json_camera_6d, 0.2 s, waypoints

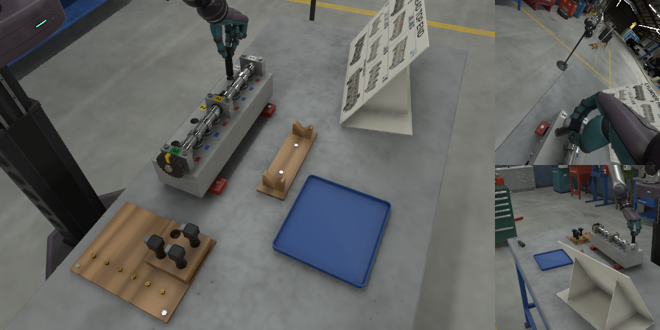R -53 -303 935, 5 65 76, 45 -70 56, 20, tips 14 28 124, 23 64 125, 6 64 125, -10 43 56, -22 42 51. Base. Camera 1568, -5 -64 -76
{"arm": {"position": [-0.053, -0.303, 0.935], "rotation": [-0.892, -0.315, 0.324, 0.449, -0.696, 0.560], "gripper": 0.020, "thumb": [0.014, 0.028, 0.124], "index": [0.023, 0.064, 0.125], "middle": [0.006, 0.064, 0.125], "ring": [-0.010, 0.043, 0.056], "little": [-0.022, 0.042, 0.051]}, "base": [0.000, 0.000, 0.000]}

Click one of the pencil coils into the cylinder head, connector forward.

{"arm": {"position": [-0.053, -0.301, 0.938], "rotation": [-0.880, -0.333, 0.339, 0.471, -0.699, 0.538], "gripper": 0.006, "thumb": [0.016, 0.051, 0.116], "index": [0.022, 0.053, 0.121], "middle": [0.005, 0.052, 0.120], "ring": [-0.010, 0.043, 0.055], "little": [-0.021, 0.041, 0.051]}, "base": [0.000, 0.000, 0.000]}
